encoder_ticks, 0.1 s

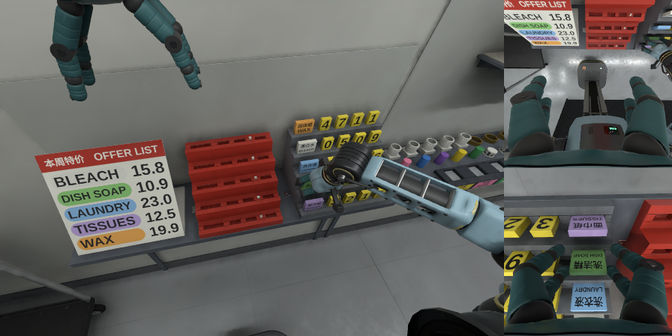R joints 27 62 -43 116 -134 74 135, 483 -282 905, 39 0 -92, 0 100 0, 62, tips 19 -39 131, 19 39 131, -19 36 131, -19 -36 131. L joints 153 15 -123 78 -31 98 -41, 418 68 1319, 0 0 -100, 0 -100 0, 112, tips 19 66 131, 19 -66 131, -19 -66 131, -19 66 131. Torso joints 753. Base. Head -11 49. Camera 130 -17 1451, 65 -13 -75, -20 -98 0
2352,2751,1563,3373,522,2887,3587,62,19,-39,131,19,39,131,-19,36,131,-19,-36,131,3789,2215,653,2931,1700,3158,1576,112,19,66,131,19,-66,131,-19,-66,131,-19,66,131,753,0,0,2048,1917,2601

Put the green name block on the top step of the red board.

2352,2751,1563,3373,522,2888,3587,63,19,-40,131,19,40,131,-19,20,129,-19,-20,129,3789,2215,653,2931,1700,3158,1576,112,19,66,131,19,-66,131,-19,-66,131,-19,66,131,753,0,0,2048,1918,2600
